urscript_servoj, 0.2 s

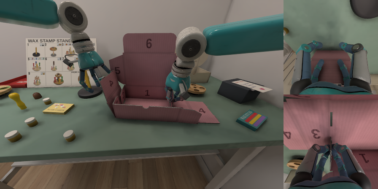R joints 68 41 -75 98 61 -79 37, 495 -153 890, 26 -4 -97, 78 59 18, 1, tips 0 -7 121, 7 0 123, 0 7 121, -8 0 123. L joints 78 41 -75 80 95 -76 -92, 517 141 947, -4 -18 -98, 80 58 -14, 59, tips 0 36 123, 36 0 123, 0 -36 123, -36 0 123. Torso joints 487. Base. Head -3 30. Camera 165 -5 1106, 87 -5 -50, -5 -100 0
servoj([1.1880, 0.7088, -1.3034, 1.7090, 1.0623, -1.3871, 0.6398]) # right
rq_move(254) # right
set_thumb([0.000, -0.007, 0.121]) # right
set_index([0.007, 0.000, 0.123]) # right
set_middle([0.000, 0.007, 0.121]) # right
set_ring([-0.008, 0.000, 0.123]) # right
servoj([1.3532, 0.7197, -1.3094, 1.3915, 1.6564, -1.3321, -1.6030]) # left
rq_move(136) # left
set_thumb([0.000, 0.036, 0.123]) # left
set_index([0.036, 0.000, 0.123]) # left
set_middle([0.000, -0.036, 0.123]) # left
set_ring([-0.036, 0.000, 0.123]) # left
set_torso([0.487])
set_base([0.000, 0.000, 0.0000])
set_head([-0.0535, 0.5240])

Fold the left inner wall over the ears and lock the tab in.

servoj([1.1777, 0.6939, -1.3095, 1.6715, 1.0815, -1.3706, 0.6056]) # right
rq_move(255) # right
set_thumb([0.000, 0.020, 0.098]) # right
set_index([-0.031, 0.000, 0.081]) # right
set_middle([0.000, -0.030, 0.083]) # right
set_ring([0.033, 0.000, 0.080]) # right
servoj([1.4329, 0.6145, -1.3729, 1.3541, 1.6202, -1.3793, -1.5036]) # left
rq_move(135) # left
set_thumb([0.000, 0.037, 0.123]) # left
set_index([0.037, 0.000, 0.123]) # left
